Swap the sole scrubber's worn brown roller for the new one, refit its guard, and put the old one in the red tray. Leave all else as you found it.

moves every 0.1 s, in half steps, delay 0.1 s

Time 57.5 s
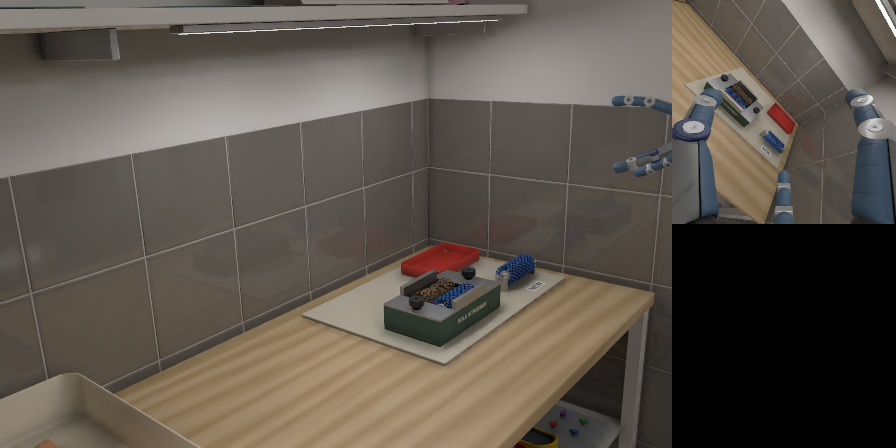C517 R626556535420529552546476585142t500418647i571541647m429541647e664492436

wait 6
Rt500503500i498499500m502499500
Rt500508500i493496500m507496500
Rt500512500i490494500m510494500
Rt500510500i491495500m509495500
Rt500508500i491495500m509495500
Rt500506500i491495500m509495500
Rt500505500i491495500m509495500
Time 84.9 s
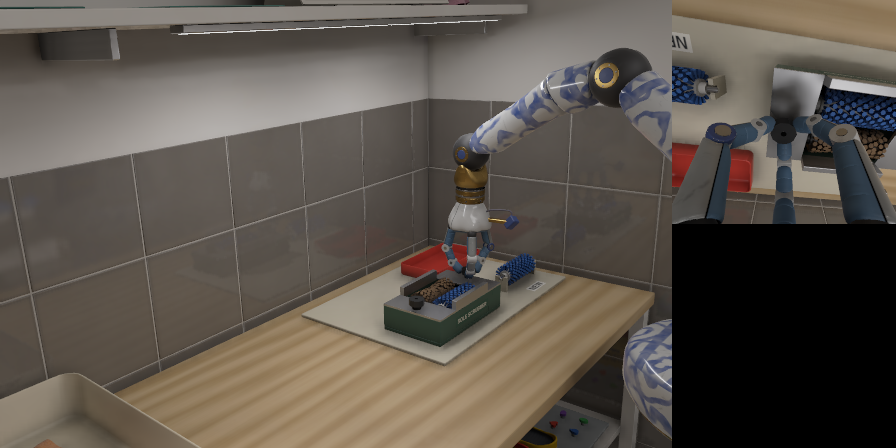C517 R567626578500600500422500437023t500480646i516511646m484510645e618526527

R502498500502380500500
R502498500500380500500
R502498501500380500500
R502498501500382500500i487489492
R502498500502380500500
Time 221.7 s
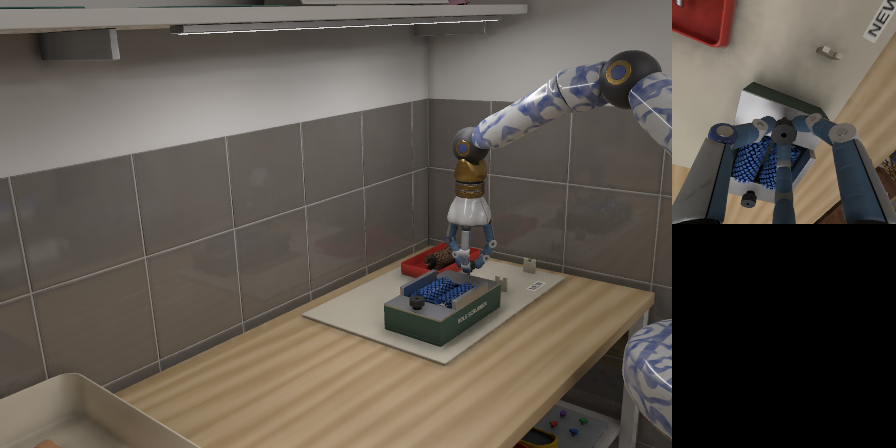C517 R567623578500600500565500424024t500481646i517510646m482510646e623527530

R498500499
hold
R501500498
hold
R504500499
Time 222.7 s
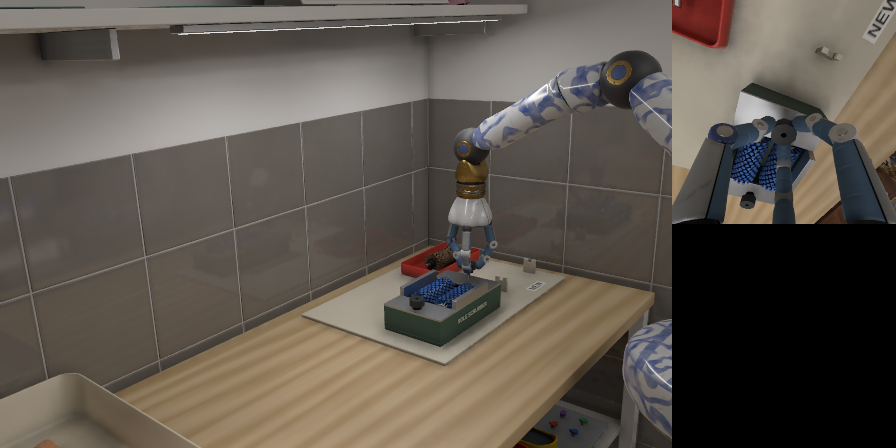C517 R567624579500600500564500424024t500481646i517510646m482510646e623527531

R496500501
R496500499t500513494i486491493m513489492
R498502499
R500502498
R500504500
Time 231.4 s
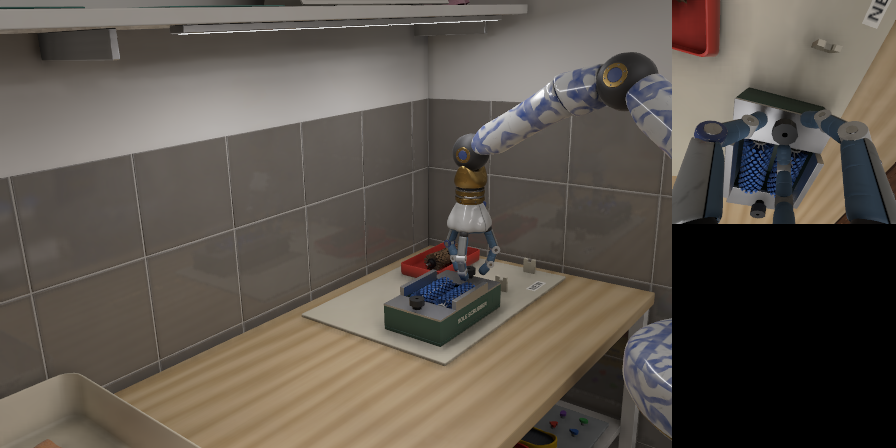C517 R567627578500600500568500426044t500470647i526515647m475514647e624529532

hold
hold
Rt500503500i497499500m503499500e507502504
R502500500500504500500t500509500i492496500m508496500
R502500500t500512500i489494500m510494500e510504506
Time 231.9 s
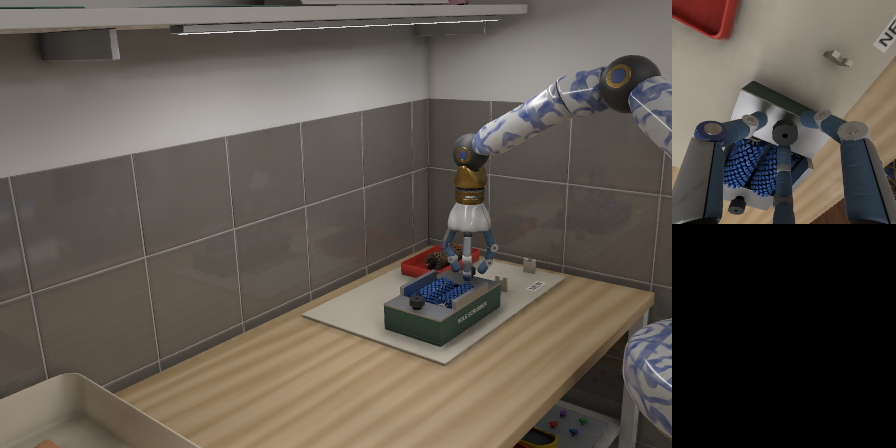C517 R567626578500600500571500430043t500470647i526515647m475514647e624529533

R500500498500506500500t500502499i497498499m503498499e510506506
R500500500500510500500t500506497i491495496m509495496
R500500500500522500500t500509496i489493494m512493494
R500500500500558500500t500506499i493496498m508495497
R500498500500596500500t500505498i492496496m508494496
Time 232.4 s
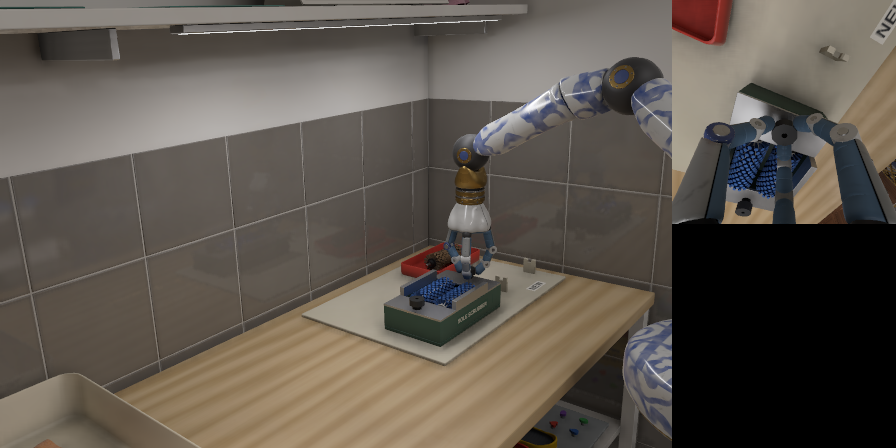C517 R567627578500600500564500423025t500480645i518510646m483511646e625530534

R500498500498616500500t500507497i490496495m509493495
R500500500499620502500t500509496i488495494m511492494
R500498500500618502500t500510496i487494494m513492493
R500498500500618500500t500511496i485493493m514491493
R500498500498622500500t500511495i484493492m515491492
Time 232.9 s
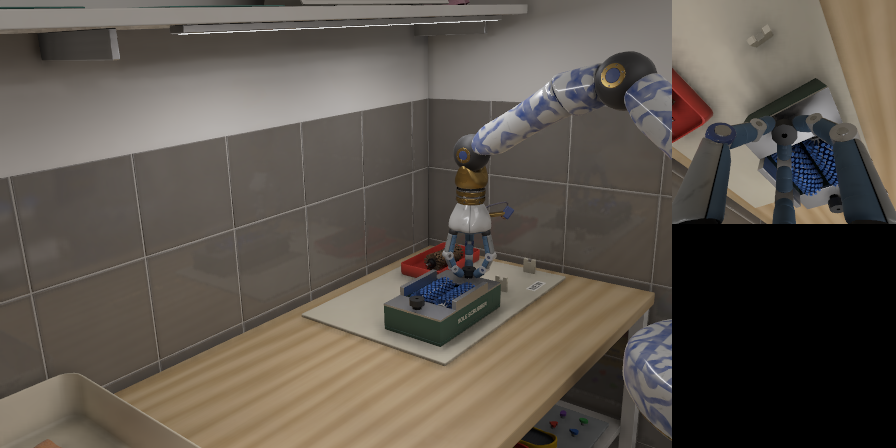C517 R567627578500600500459500409024t500480646i518510645m483510646e619526528

R500498500498620500500m515490492
R500498500500620500500
R498498499500620500500
R498498500498620500500
R498498500499620502500
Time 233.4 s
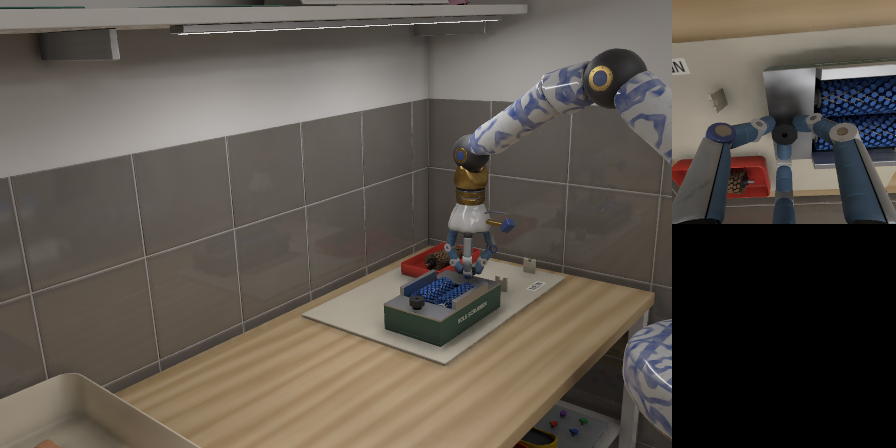C517 R567627578500600500401500486023t500480646i517509645m484509646e613525524

R498498500500620502500
R500498500500620500500
R498498500500620500500
R498498500500620502500
R498498500500620502500t500512495i485494493m515493492
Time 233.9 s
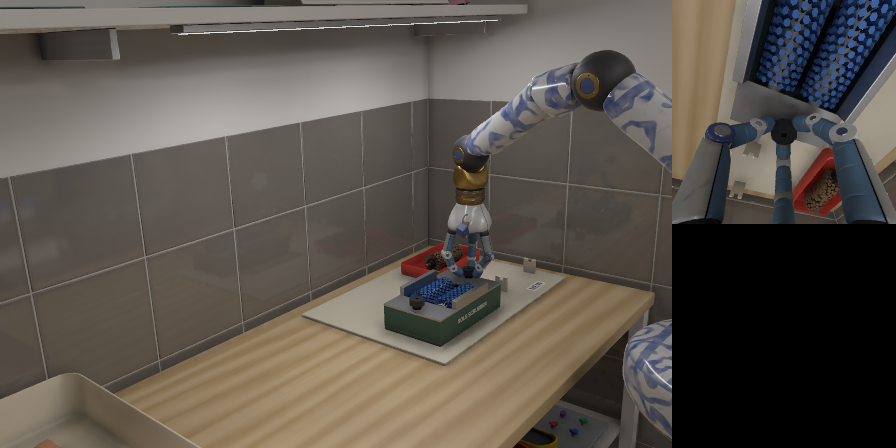C517 R567627578501600500445501583023t500480646i517509645m483509646e607526519

R498500500500620502500
R498500500500618502500
R498498500500620502500
R498498500498620500500
R500500502498620500500
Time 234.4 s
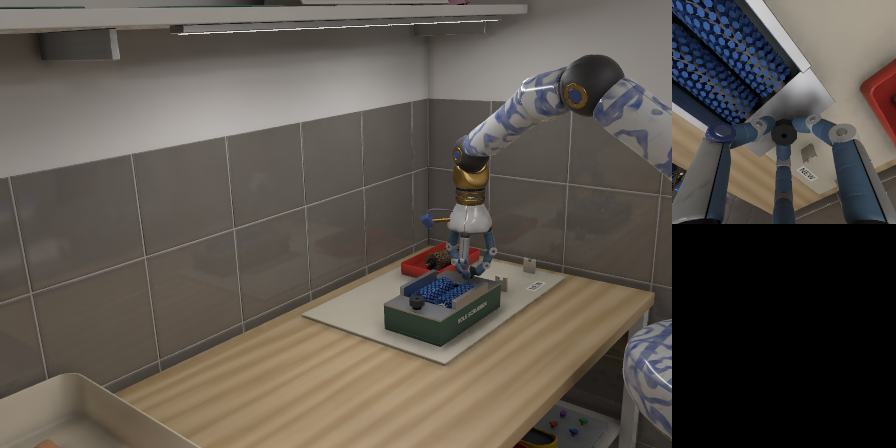C517 R567627578500600500559500581024t500480646i516510646m483510646e599528513

R500500502500620502500i486492493m517492491
R500500500502620500500
R500500500500620500500
R500500500500622500500
R500500500500618500500e468522479
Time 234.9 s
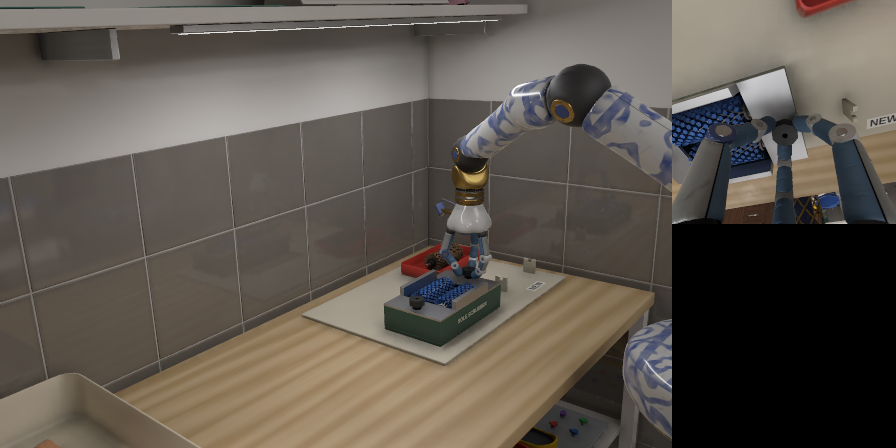C517 R567627578500600500600500492023t500481645i517510646m483511646e594530509

R500500500500620502500
R500500500500618502500
R502500500498610500500i484493492m515490492e473528484
R500500500500568500500
R500498500500524500500
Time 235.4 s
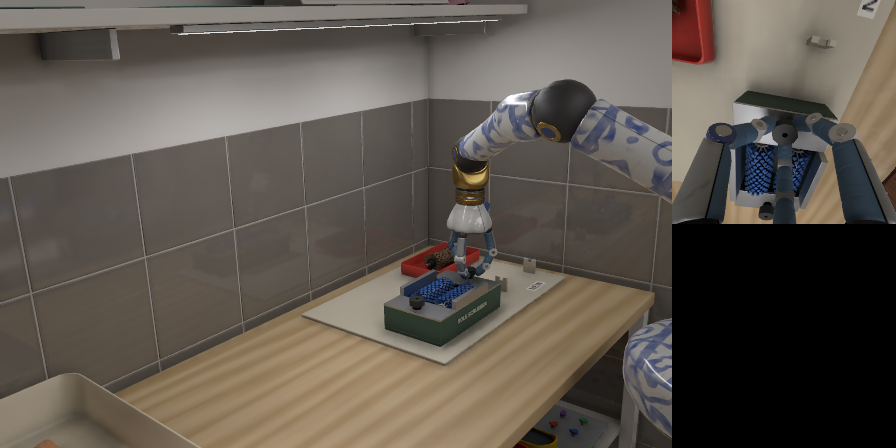C517 R567627578500600500539500408023t500481646i518510646m484511646e586536505

R500498500500504500500
Rt500509496i486494493m512493493
Rt500507497i488496495m510494495
Rt500506498i490496496m508495496
R500500500500498500500t500502499i497499499m503498499
Rt500499500i501500500m499500500
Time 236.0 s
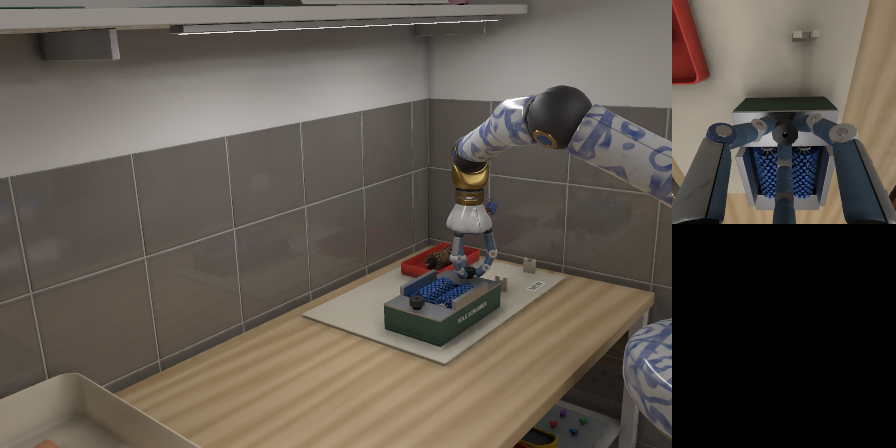C517 R567627579500600500528500404024t500480646i518510646m484510646e585537504

R500500500500496500500
R500500500500494500500t500498500i501501500m499501500
R502500500500490500500t500498500i502501500m498501500
R502500500500480500500t500494500i505503500m494504500
R500500500500442500500t500493500i506504500m493504500
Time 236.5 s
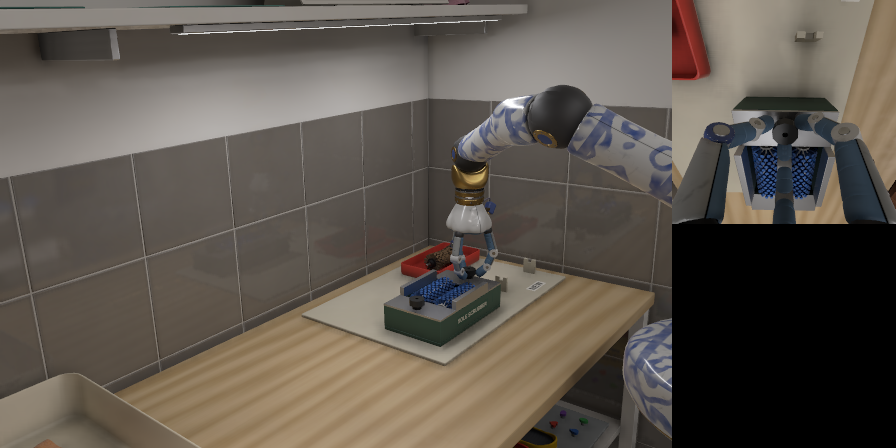C517 R567627578500600500535500406030t500477646i521512646m481512646e586537504

R500500500500402500500
R500498500500382500500t500497500
R500498500500382498500m498500500
R500498500501382498500m499500500
R500500500502380500500
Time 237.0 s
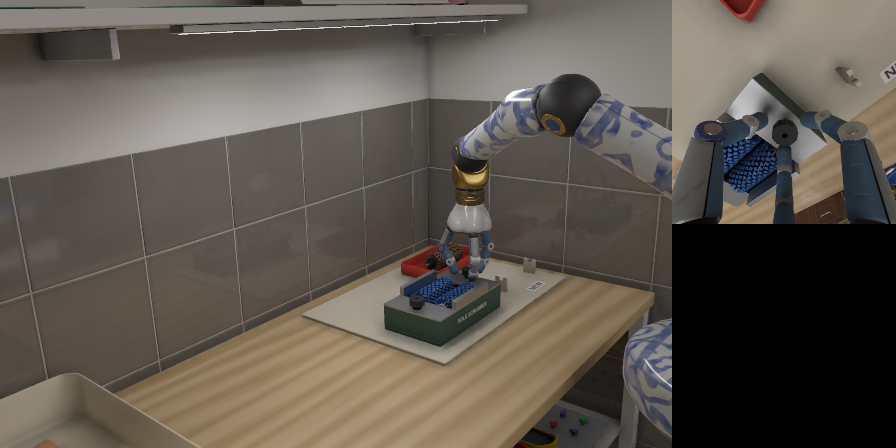C517 R567627578501600500596499472044t500471646i526515647m475515646e591532508

R500498500500378500500
R500500500500380500500
R500500500500380500500e520488514
R502500500500382500500
R500498500500380498500
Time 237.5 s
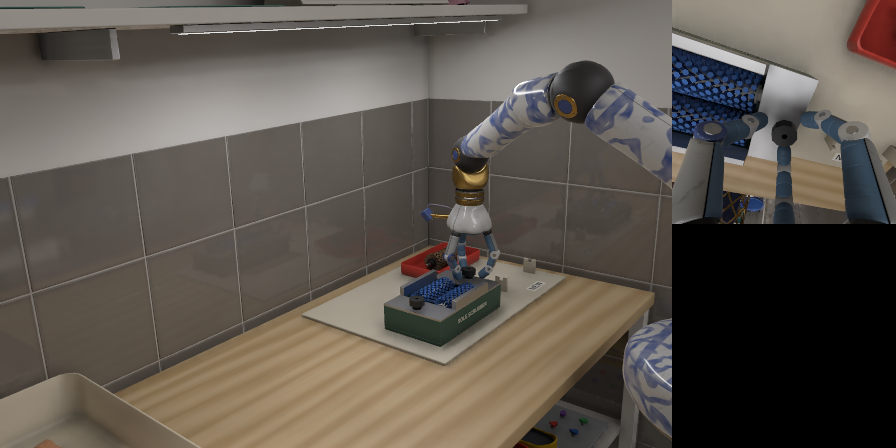C517 R567627578500600500566500575044t500471646i526515647m474515646e598528512

R500498500500382498500
R500500500500380500500
R500500500500380500500
R500498500502380500500
R500500500500380500500
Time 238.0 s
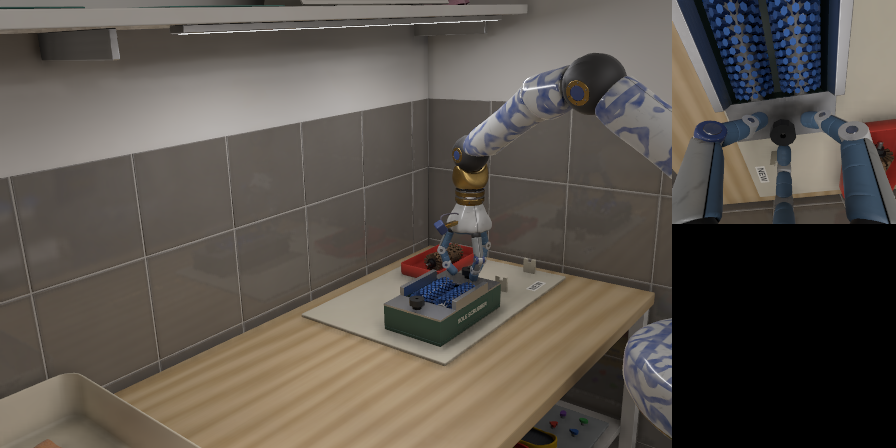C517 R567627578500600500472500596044t500471646i526515647m474515646e603526516

R502500500500382498500
R500500502500382498500
R500500500500382500500
R500500500500380500500
R502498500502378500500
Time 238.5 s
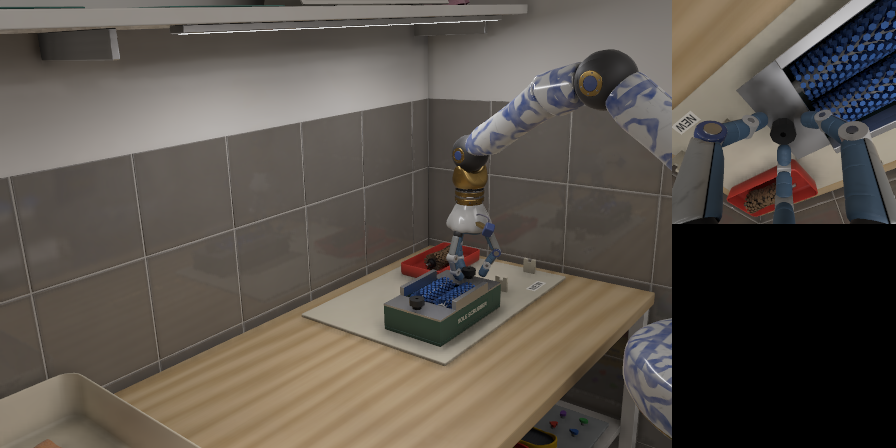C517 R567627578500600500400500506044t500471646i526515647m474515646e611525523

R500498500502380500500
R500500500500380500500
R500500500500382498500
R502500500501382498500
R502500500502382500500
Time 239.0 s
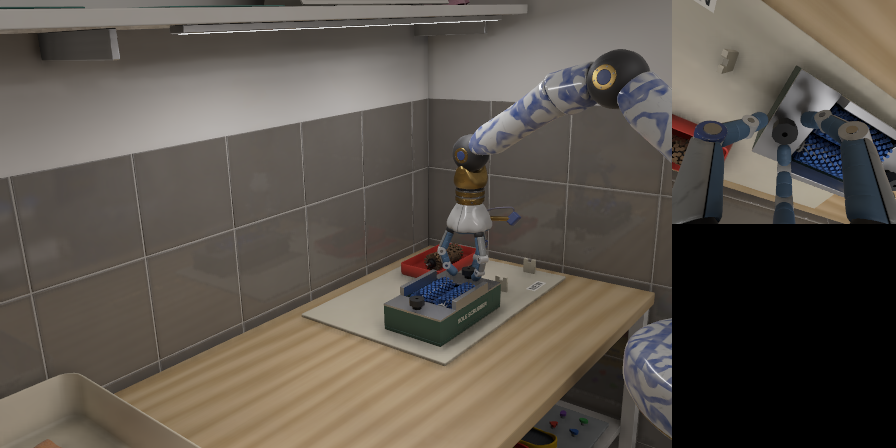C517 R567627578500600500442500418044t500471646i526515647m474515646e617526527

R500500500500380500500
R500500500500380500500
R500500500500380500500
R502500500500388500500
R500500500500430500500
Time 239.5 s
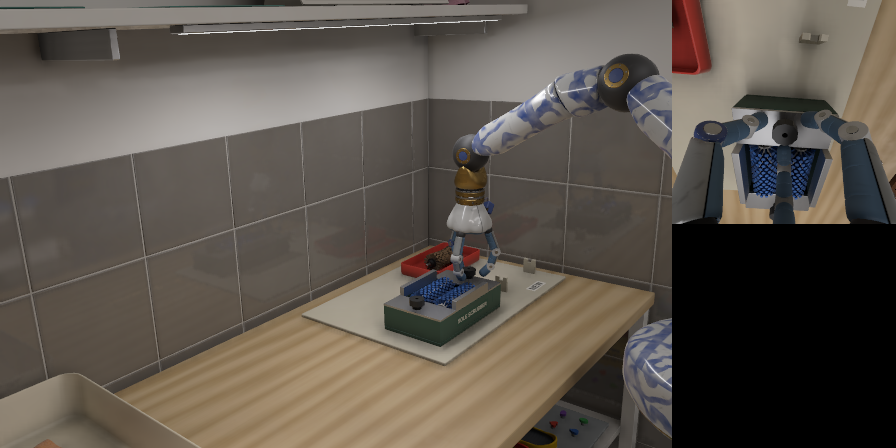C517 R567627578500600500549500413044t500471646i526515647m474515646e623528532

hold
hold
R500500500500500500500
hold
hold
R500500500500502500500t500502500i498499500m502499500
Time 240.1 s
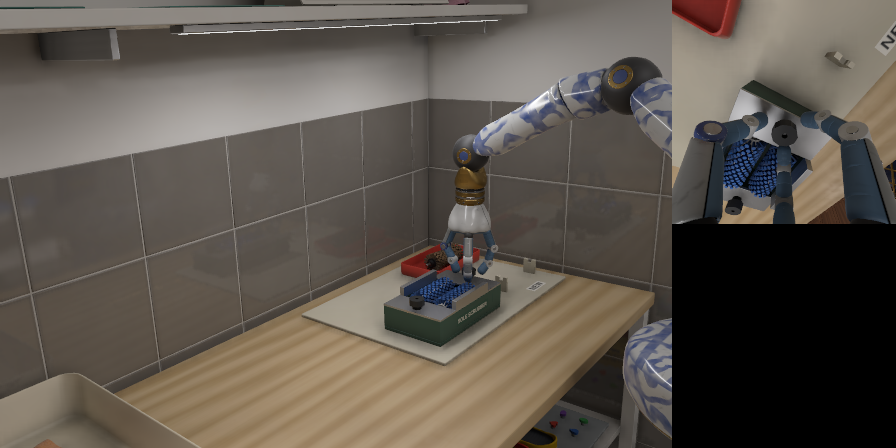C517 R567627578500600500573500432044t500471646i526515647m474515646e625530534

R500500500500504500500t500507500i493496500m507496500e507504504
R500498500500504500500t500511500i490494500m510494500e510504506
R502498500500506500500t500506501i495497500m505497500e507504504
R500500500500510500500t500503499i494496498m506497498e504500501
R500500500500520500500t500506497i489494495m510494495e500498498
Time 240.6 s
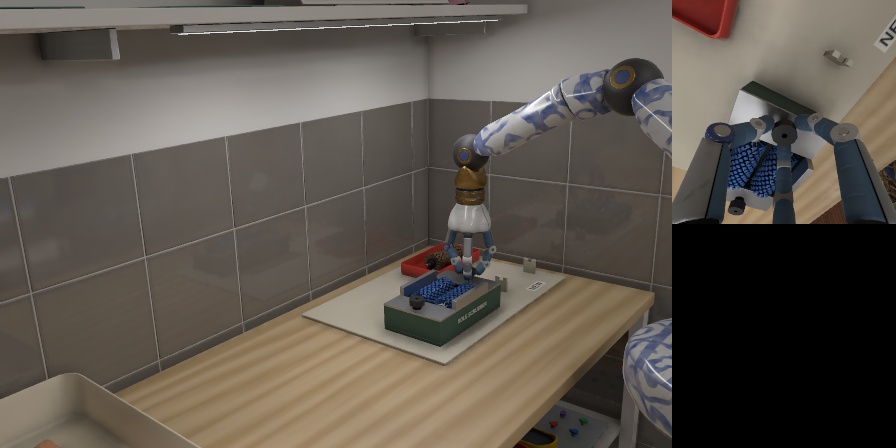C517 R567627578500600500571500429027t500479646i519511647m481511647e626530535

R500500500500558500500t500510495i486493493m513492493
R500498500500598500500
R500498500500616500500i486494493m513491493
R498498500500620502500t500510495i485493492m514491492
R498498500500620502500t500510496
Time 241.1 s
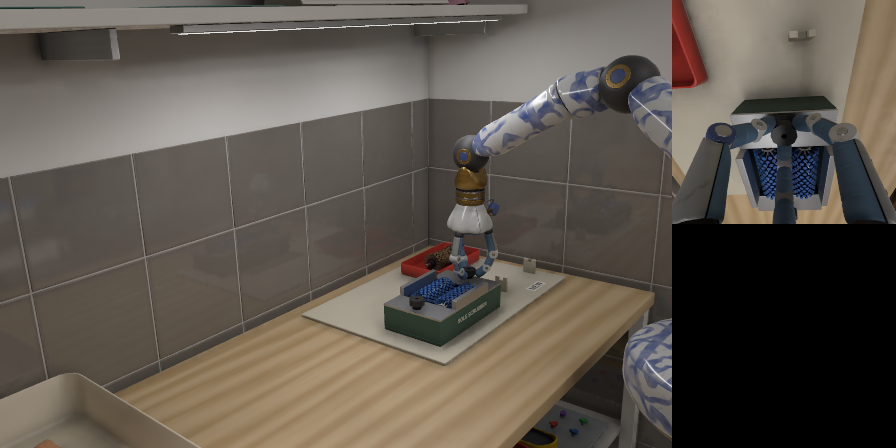C517 R567627578500600500504500400024t500481645i518510646m483510646e622528531

R498498500498620500500t500509496
R498498500498620500500
R498498500500620500500
R498498500500618500500i484494492m512490493
R498498500500620502500
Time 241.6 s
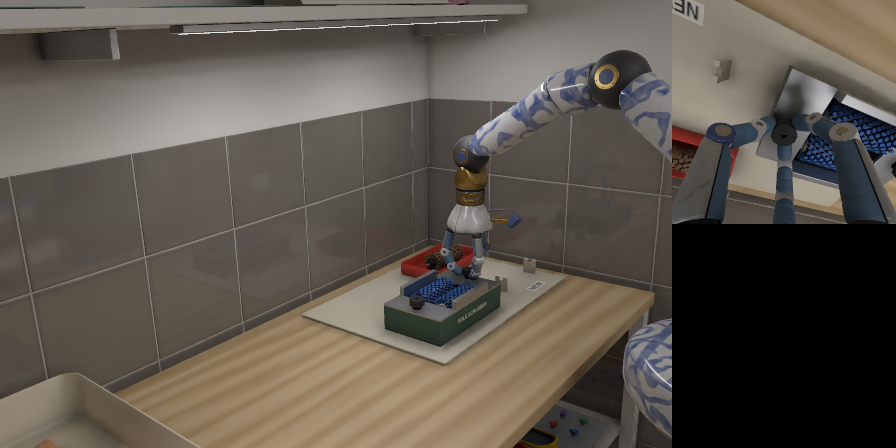C517 R567627578500600500412500453024t500481645i518509646m484510645e615526526

R500498500500618502500
R500498502500620500500
R499498502498620500500
R500498500500620502500
R500498500500620502500
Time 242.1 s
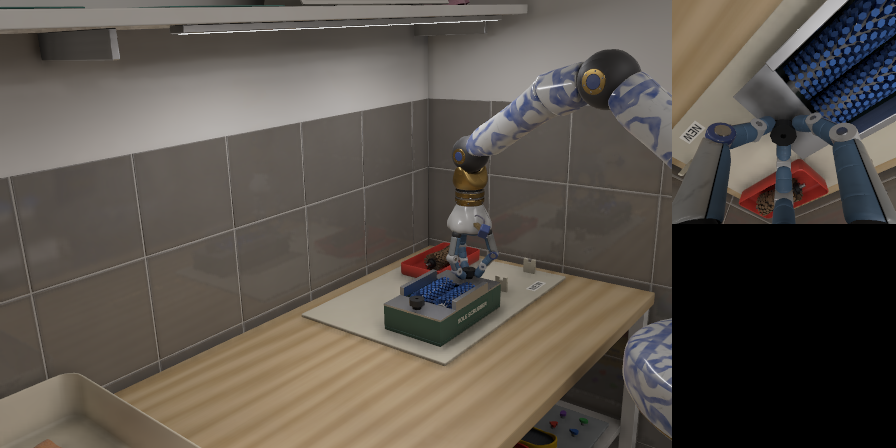C517 R567627578500600500419500558024t500480645i518509646m483509645e609525521

R500498500500620500500
R500498500498620500500
R500498500500620502500t500511495i486494493
R500498500500620502500
R500498500500620500500
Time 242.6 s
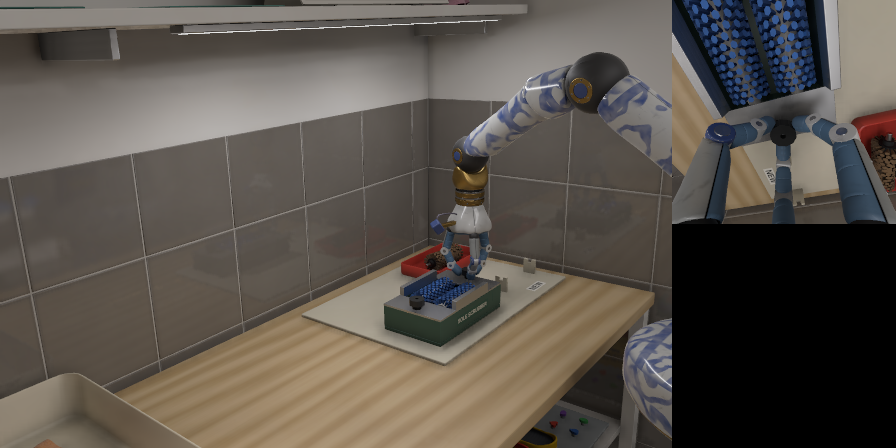C517 R567627578500600500505500600024t500480645i517509646m482509646e604526517

R500498500500620500500
R500498500500620502500
R500498500500620502500
R500498500500620500500
R500498498500618500500
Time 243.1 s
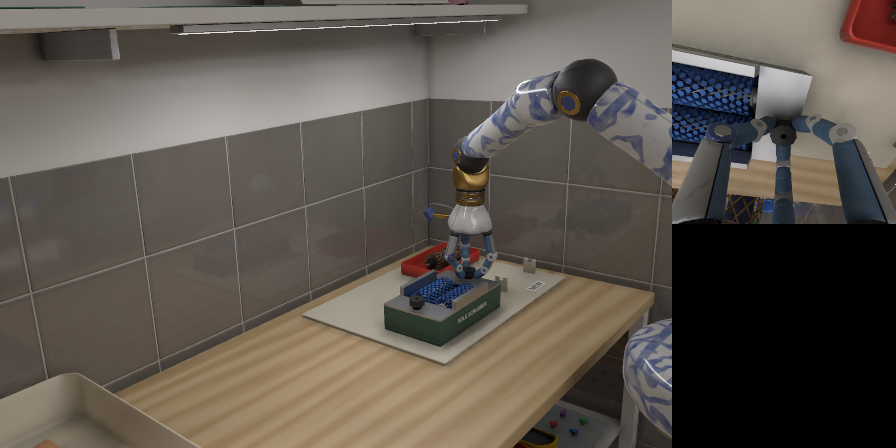C517 R567627578500600500596500528024t500481645i517510646m482510646e596529511

R500498498500620502500
R500498498500618502500e470520479
R500498498500618500500
R498498499500620500500
R498498500500612500500
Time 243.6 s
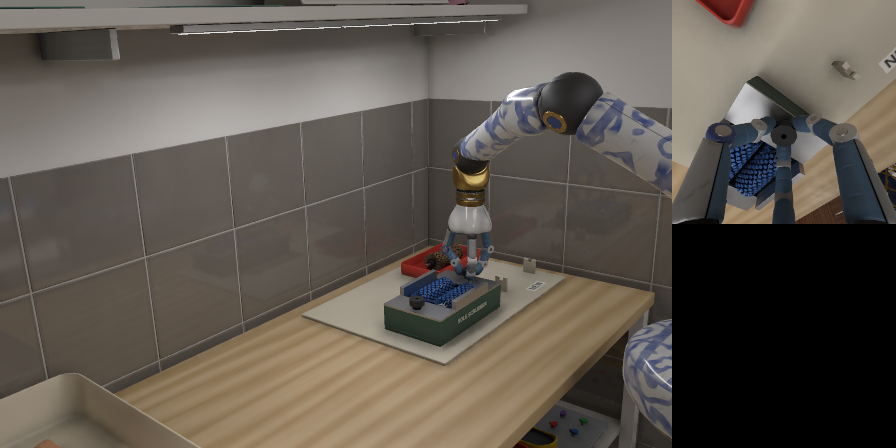C517 R567627578500600500576500435024t500481645i517510646m483510646e590533507

R498498500500570500500
hold
hold
R500498498500500500500
hold
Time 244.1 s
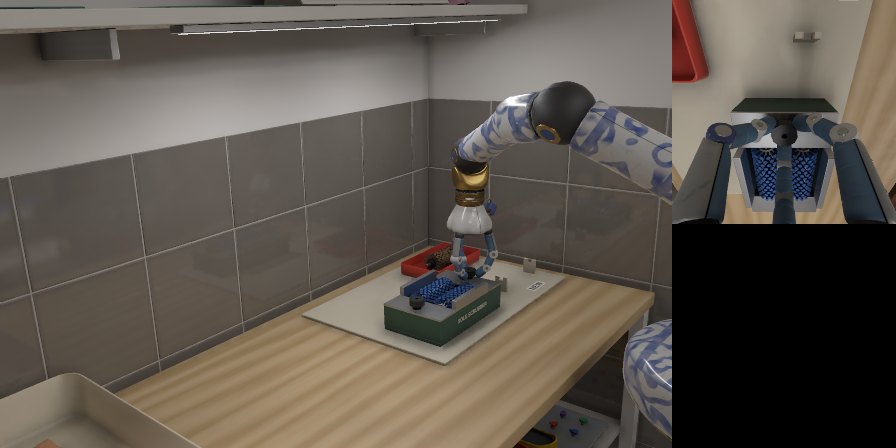C517 R567627578500600500531500405024t500481645i518510646m483510646e587536505

hold
R498498500500496500500t500507497i488495495m510492495
Rt500502499i496498499m503497499
R500498500500494500500t500499500i501500500m499500500
R500498500500492500500t500499500i501500500m499501500
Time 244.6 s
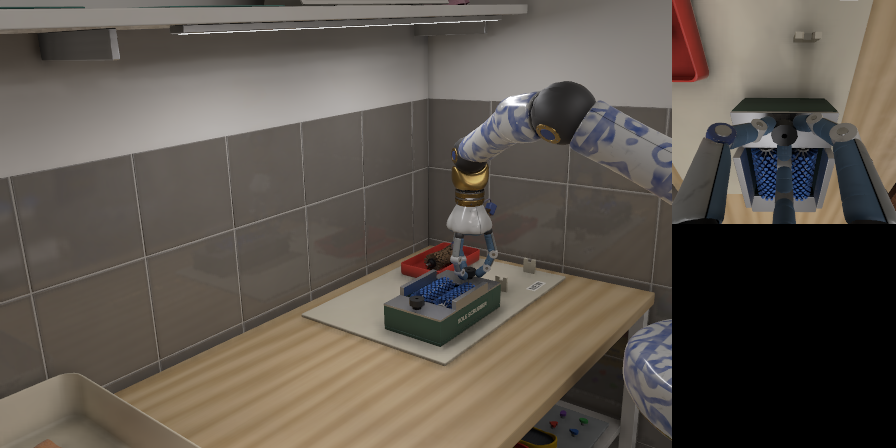C517 R567627578500600500531500405025t500481645i518510646m483510646e587536505

R500500500500488500500t500498500i501501500m498501500
R500500500500478500500t500498500i501501499m498501500
R500500500500442500500t500494500i504503499m495503500
R500500500500402500500t500493500i505503499m494503500
R502500500500382500500t500494501i505503501
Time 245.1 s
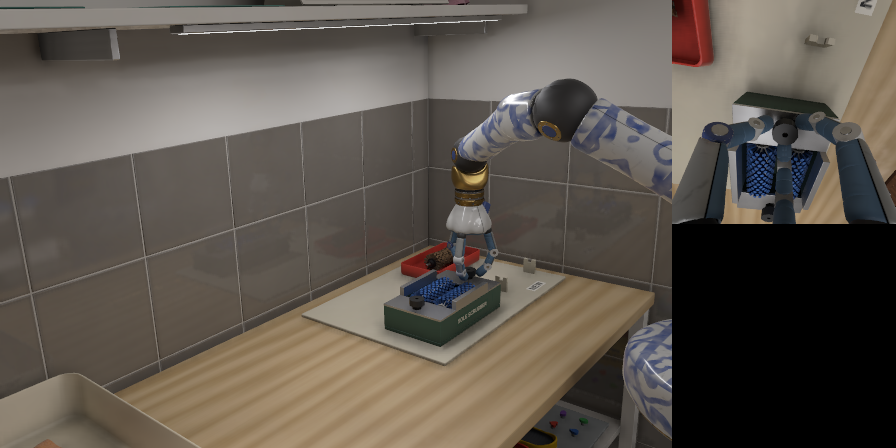C517 R567627578500600500552500415032t500477645i521512646m480512646e588534506

R502500500500382498500m496502501
R500498500501380498500t500498501e517486512
R500498500500380500500
R500500500500380500500
R500500502500380500500
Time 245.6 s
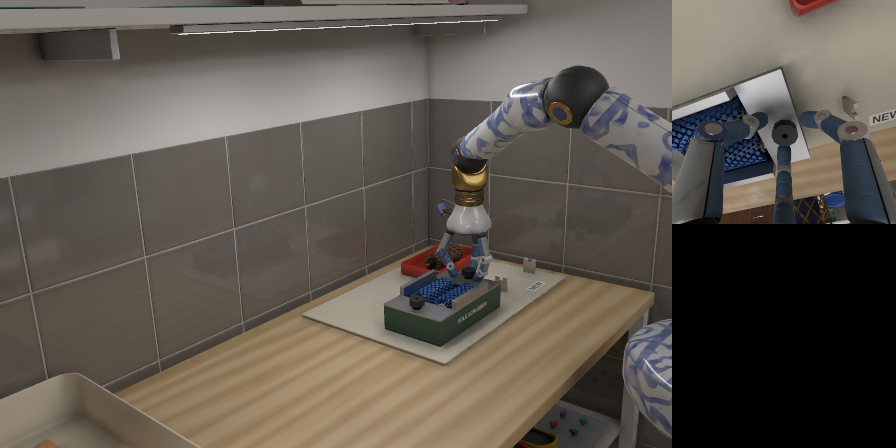C517 R567627578500600500598500520044t500470647i526515647m474515647e596529511

R500500500500380500500
R500498500500380500500
R502498500502380500500
R500500500502382500500
R500500500500380498500
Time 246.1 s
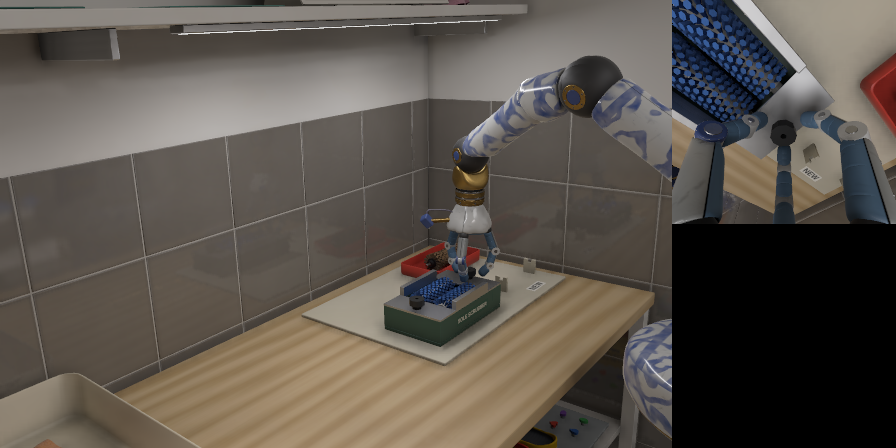C517 R567627578500600500524500597044t500470647i526515647m474515647e602526516

R500498500500380498500
R500498500500380500500
R500500500500378500500
R500500500501382498500
R500500500501380498500
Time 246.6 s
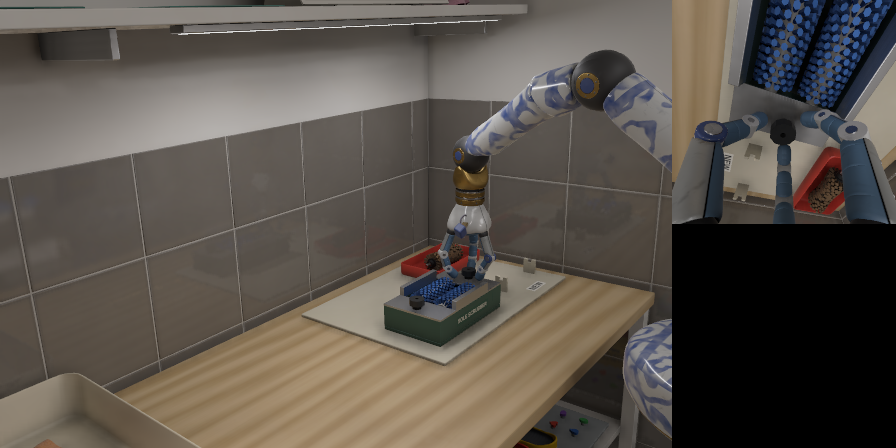C517 R567627578500600500423500564044t500470647i526515647m474515647e609525521

R500500500500378500500
R502500500500380500500
R502500500500380500500
R500498498500380498500
R500500500501380498500
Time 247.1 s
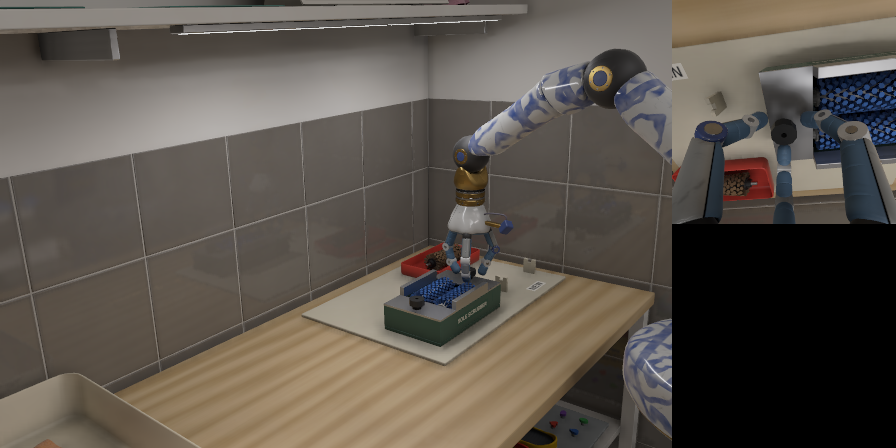C517 R567627578500600500405500469044t500470647i526515647m474515647e615526525

R500500500502380500500
R500500500500380500500
R500500500500380500500
R500500500500378500500
R501500498500380500500
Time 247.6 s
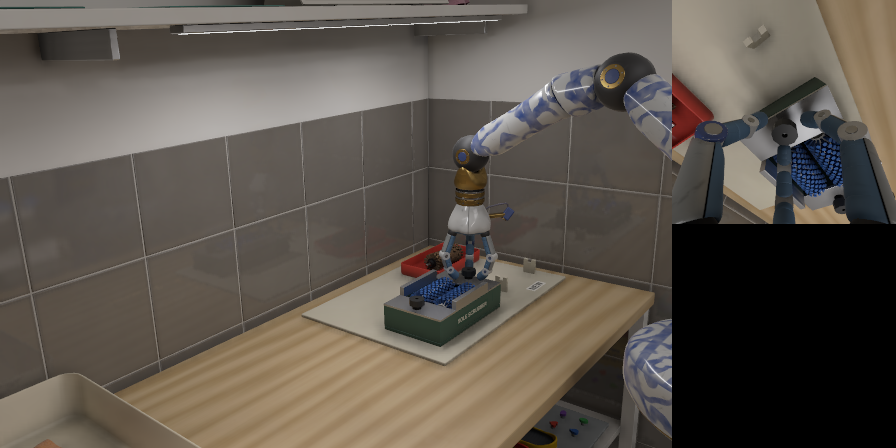C517 R567627579500600500487500401044t500470647i526515647m474515647e621528531

R502500500502382500500e515508513
R500500500502388500500
R500500500500430500500e516512515
R500500500500476500500
hold
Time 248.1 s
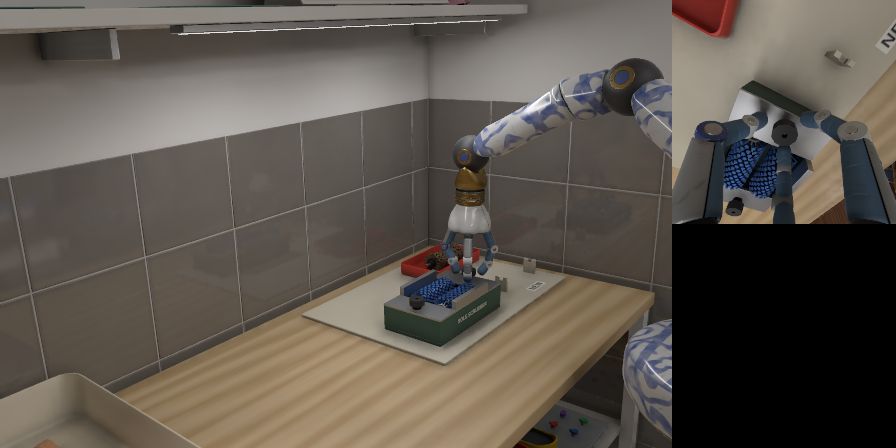C517 R567627578500600500574500433044t500470647i526515647m474515647e626531535

hold
hold
Rt500503500i497499500m503498500
R500498500500502500500t500508500i492496500m508495500
R500498500500504500500t500512500i489494500m511493500
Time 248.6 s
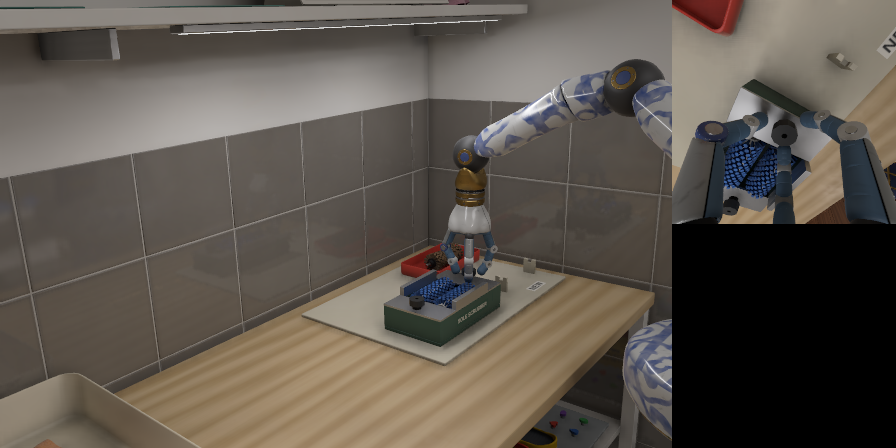C517 R567627578500600500575500434041t500472647i525514647m475514647e627531535

R500500500500506500500t500504499i495497498m505497498
R500500500500510500500t500501500i498499500m502499500
R500500500500520500500t500503499i495497498m505497498
R500500500500556500500t500509497i489494495m512493495
R500500500500594500500t500513494i483490491m517490491
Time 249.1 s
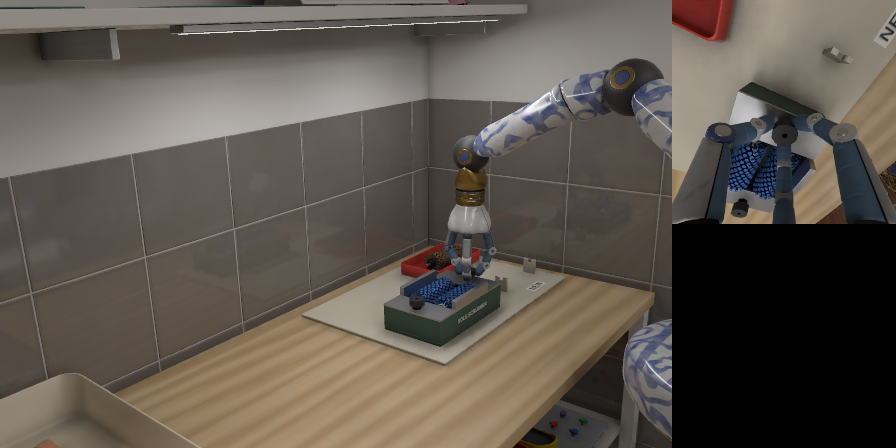C517 R567627578500600500565500424026t500480646i518510647m482511647e626530534

R500500500498612500500t500513494i482491491m517490491
R500498500498612500500
R500498500500612500500
R500498500500614500500
R500498500500614500500
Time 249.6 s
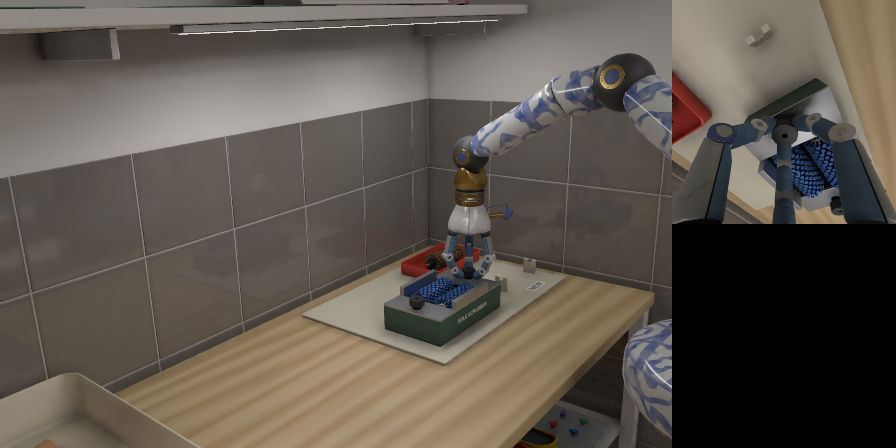C517 R567628578500600500459500409023t500481646i518509646m484510646e619527529

R500498500500616502500
R500498500500614502500
R500498500498616500500
R500498500498614500500
R500498498500614500500
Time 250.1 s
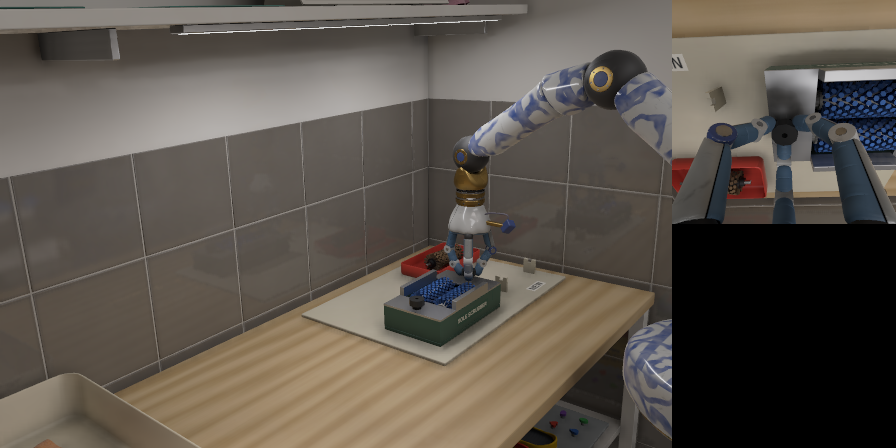C517 R567628579500600500402500482023t500481646i518509646m484510646e615526525

R498498499500614500500
R498498500500614502500
R498498500500614502500
R498498500500614502500
R498498500498614500500
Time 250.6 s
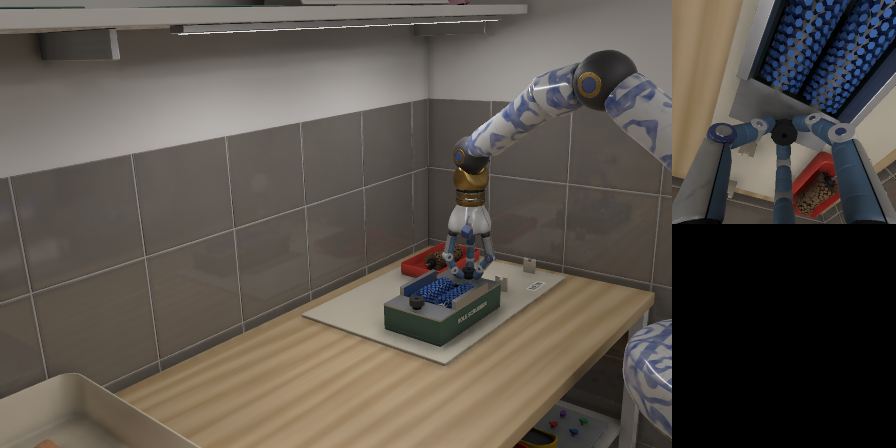C517 R567628578500600500437500578023t500480646i517509646m483509646e608526520

R498498500498614500500
R498500500500612502500
R498498500500614502500
R498498500500614500500
R498500500500614500500
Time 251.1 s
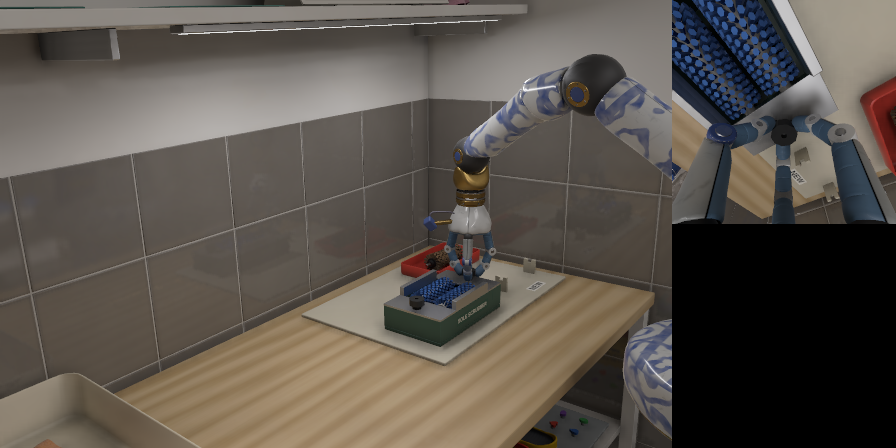C517 R567628578500600499546500589023t500480646i517509646m483509646e601527515

R498498500500616500500
R498500500500612500500
R500500500500614502500
R500498500500614502500
R500500502500616500500
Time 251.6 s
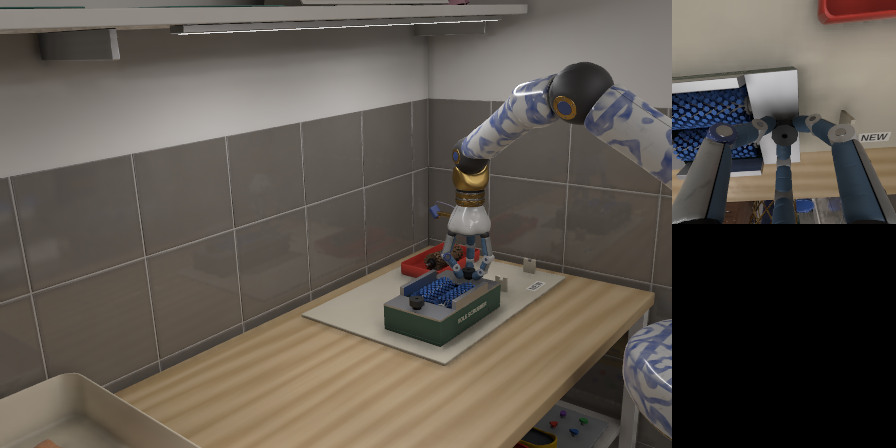C517 R567628578500600500599500512023t500481646i517510646m483509647e596529511

R500500500500614500500
R500500500500614500500
R500500500500610500500
R500498500500590500500t500508496i487495494m512494494
R502500500500568500500t500508497m510492495
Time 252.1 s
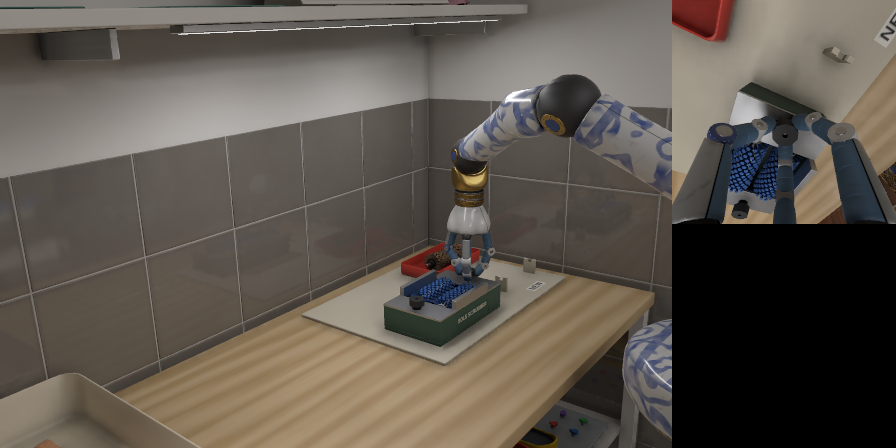C517 R567628578500600500562500421023t500481646i519508646m485512646e590533507

R502500500500556500500t500509496i484497493m510489494e485514489
R504502499498554500500i483499493m509487493e456548472
R500500498500538500500t500511496i481501493m510484493e451556467
Rt500512495i481502493m513482491
Ri480503492m512482491
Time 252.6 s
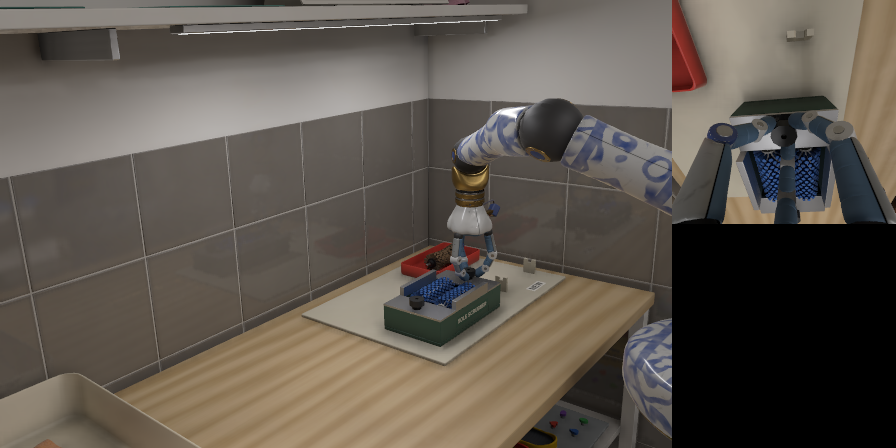C517 R567628579500600500522500402023t500481646i518504646m486514646e582542502

Ri479503492m511481491
Rt500511495i482500492m513485491
Rt500505498i492499497m505493497
R498500499500498500500t500499500i501500500m500501500
R498500499500496500500i501501500m499500500
R500500498498494500500t500498500i501502500m498500500
